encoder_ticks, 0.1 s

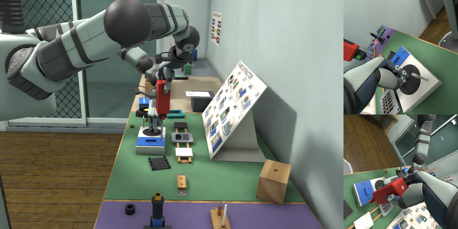R joints 137 53 51 105 40 -45 -103, 452 -183 232, 0 6 -100, 11 99 6, 34, tips 24 14 104, 20 62 105, 4 58 105, -8 36 46. L joints 107 -4 39 72 0 -47 -103, 462 -81 41, 1 0 -100, 53 85 0, 0, tips 11 -38 100, 21 -38 104, 3 -42 104, -9 -35 50. Torso joints 713. Base. Camera -9 -966 495, 49 79 -36, 85 -52 3
3609,2648,2633,3242,2509,1537,876,34,24,14,104,20,62,105,4,58,105,-8,36,46,3264,2007,2495,2869,2050,1509,878,0,11,-38,100,21,-38,104,3,-42,104,-9,-35,50,713,0,0,2048

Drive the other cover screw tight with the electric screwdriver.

3605,2590,2639,3213,2519,1524,901,20,19,57,85,17,37,97,4,41,97,-8,36,46,3255,2006,2488,2868,2053,1513,874,0,10,-38,100,23,-42,105,2,-46,106,-9,-35,50,713,0,0,2048
